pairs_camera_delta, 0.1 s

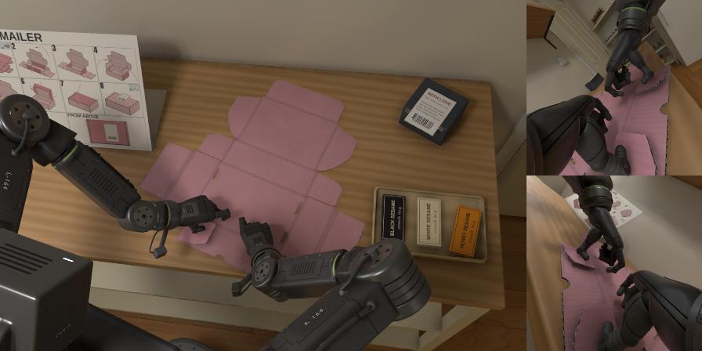R -30 150 1191, -4 19 98, -35 -92 17, 29, tips 13 11 91, 13 68 91, 5 37 62, -8 33 56, -18 32 50. L -113 114 1215, 34 34 88, -89 42 18, 28, tips 13 -11 90, 13 -68 91, 5 -36 62, -8 -33 56, -17 -33 50. Base. Camera 1140, -6 -45 -89

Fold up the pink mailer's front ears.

R: position x=+0 y=+1 z=+5 rotation rx=+0.0 ry=+0.0 rz=-0.1 grip=+1 thumb thumb_x=+1 thumb_y=-1 thumb_z=+0 index index_x=-1 index_y=+0 index_z=+0 middle middle_x=+0 middle_y=+0 middle_z=+0 ring ring_x=+0 ring_y=+0 ring_z=-1 little little_x=+0 little_y=+0 little_z=+1 | L: position x=+0 y=+3 z=+5 rotation rx=+0.0 ry=-0.4 rz=-0.1 grip=+1 thumb thumb_x=+0 thumb_y=+2 thumb_z=+0 index index_x=-1 index_y=+0 index_z=+0 middle middle_x=+0 middle_y=+0 middle_z=+0 little little_x=+0 little_y=+0 little_z=+0 | base forward=+0 left=+0 turn_left=+0.0
